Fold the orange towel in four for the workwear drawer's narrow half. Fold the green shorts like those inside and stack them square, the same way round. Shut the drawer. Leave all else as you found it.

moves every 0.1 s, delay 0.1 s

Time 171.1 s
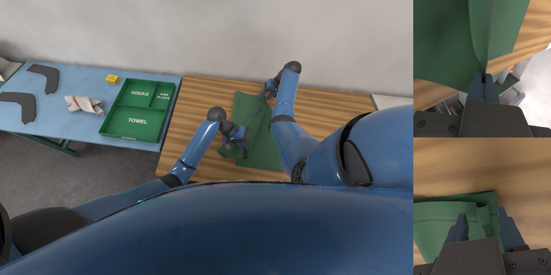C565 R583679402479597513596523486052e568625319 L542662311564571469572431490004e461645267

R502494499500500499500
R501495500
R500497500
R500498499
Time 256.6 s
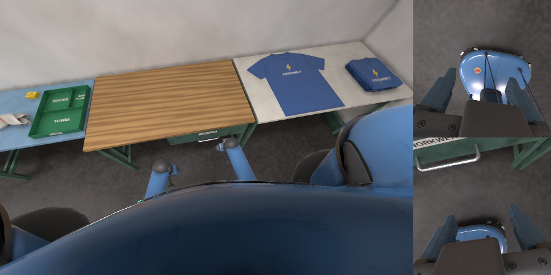C565 R524732340494595531598500519083e547653249 L443725296498600508598500519079e437650213

R510486474492500499500
R508489478492500499500 L500500500500500500505
R507492482494500499500
R505494487496500499500 L500500500500500500505
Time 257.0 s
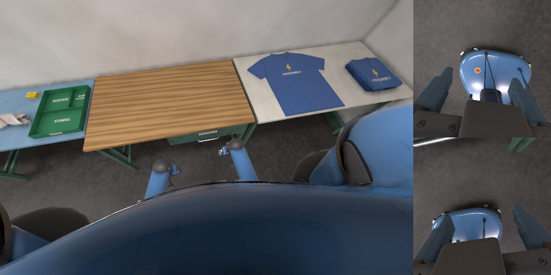C565 R528726329496598520598501520094e549652242 L443725296498600508598500519089e437650213

R504495490497500499500
R503496493498500499500
hold
R500500498
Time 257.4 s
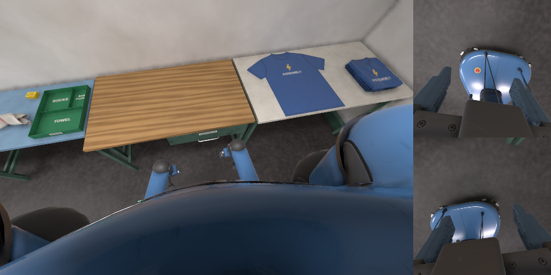C565 R530724325497599516598500520094e549652239 L443725296498600508598500519094e437650213

hold
R500500500
hold
hold
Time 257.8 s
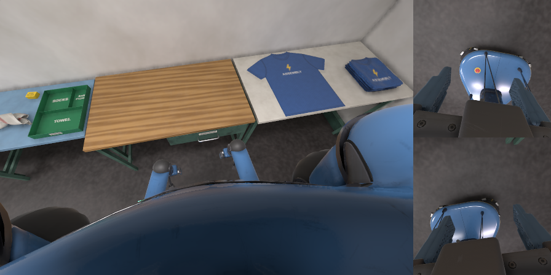C565 R530724325497599516598500520094e549652239 L443725296498600508598500519094e437650213

hold
hold
hold
hold
